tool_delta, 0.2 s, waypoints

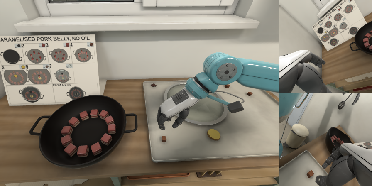R 97 354 238, 0 100 0, -98 0 -19, 13, tips 15 27 124, 15 67 125, 6 44 74. L -414 173 15, 0 100 0, 43 0 -90, 96, tips 15 12 123, 21 -106 124, 4 -106 125. Base. Head -26 42. Camera 437, 0 66 75, 100 0 0

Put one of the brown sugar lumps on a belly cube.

R500501503500500500501t500500500i499501500m500500500 L500500500 E501500
